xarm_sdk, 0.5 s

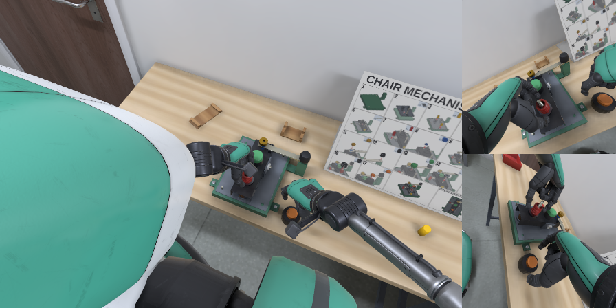R 376 -169 881, 0 1 -100, 64 77 1, 43, tips 15 7 125, 15 87 126, 6 43 72, -10 41 63, -21 39 57. L 406 -23 910, 0 -26 -96, -100 0 0, 29, tips 15 -17 124, 15 -77 125, 6 -44 75, -10 -40 66, -21 -39 60. Base. Camera 9 -166 1664, 49 23 -84, 41 -91 -1
right.set_servo_cartesian([375.8, -169.5, 881.3, 179.6, 0.0, 140.0])
right.set_gripper_position(381)
right.move_thumb(14.7, 6.8, 124.7)
right.move_index(15.3, 86.6, 125.9)
right.move_middle(6.5, 43.1, 71.9)
right.move_ring(-9.8, 40.5, 63.1)
right.move_little(-21.3, 39.4, 56.9)
left.set_servo_cartesian([406.2, -23.4, 909.7, 179.9, -15.3, -89.7])
left.set_gripper_position(254)
left.move_thumb(15.0, -16.5, 124.2)
left.move_index(15.2, -76.9, 125.2)
left.move_middle(6.3, -43.6, 74.7)
left.move_ring(-9.8, -39.8, 66.3)
left.move_little(-21.4, -39.5, 60.0)
base.move(0.0, 0.0, 0.0)

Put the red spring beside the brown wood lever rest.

right.set_servo_cartesian([375.4, -169.8, 893.3, 179.7, -0.2, 140.1])
right.set_gripper_position(379)
right.move_thumb(14.5, 7.0, 124.7)
right.move_index(15.3, 86.5, 125.9)
right.move_middle(6.5, 43.2, 74.4)
right.move_ring(-9.8, 40.6, 65.4)
right.move_little(-21.4, 39.5, 58.8)
left.set_servo_cartesian([406.3, -23.4, 909.8, 180.0, -15.3, -89.7])
left.set_gripper_position(233)
left.move_thumb(15.0, -19.5, 124.2)
left.move_index(15.2, -74.9, 125.2)
left.move_middle(6.2, -43.6, 74.8)
left.move_ring(-9.9, -40.3, 65.6)
left.move_little(-20.9, -39.2, 59.2)
base.move(0.1, 0.0, 0.0)
